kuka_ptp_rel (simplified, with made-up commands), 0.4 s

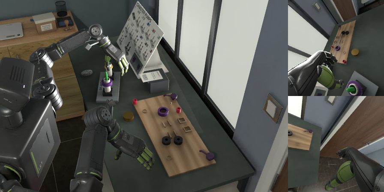R joints 107 19 -76 111 -106 103 -93, 426 -2 281, 0 0 -100, 100 0 0, 96, tips 15 -12 123, 21 106 124, 4 106 125, -13 107 122, -28 104 102. L joints 101 121 -80 95 111 -83 -44, 226 605 192, 0 2 -100, -94 33 0, 65, tips 15 -7 124, 21 -87 125, 4 -87 125, -12 -87 122, -27 -90 109. Torso joints 417. Base. Camera 565 -705 1183, -11 75 -65, 99 15 0

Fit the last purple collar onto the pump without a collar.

R: PTP_REL {A1 -0.34, A2 0.10, A3 -0.28, A4 0.39, A5 -0.34, A6 -0.20, A7 0.29}
L: PTP_REL {A1 -2.60, A2 -7.14, A3 -6.36, A4 7.39, A5 -12.51, A6 15.91, A7 26.84}
L: GRIP(64.8)
SET_torso({t1 3.6})
